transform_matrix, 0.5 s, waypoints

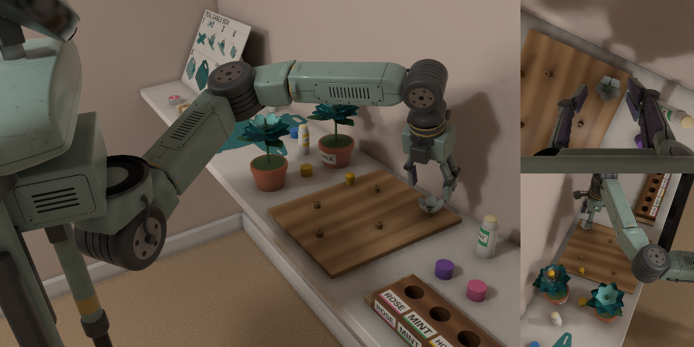R 836 59 95, 25 17 -95, 59 -81 0, 65. Camera 316 -689 633, 19 85 -49, 96 -26 -9
matrix: 0.772 0.585 0.248 0.836 0.559 -0.811 0.175 0.059 0.303 0.004 -0.953 0.095; gripper: 0.065

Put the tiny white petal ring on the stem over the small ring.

matrix: 0.772 0.584 0.250 0.836 0.558 -0.811 0.173 0.059 0.304 0.006 -0.953 0.064
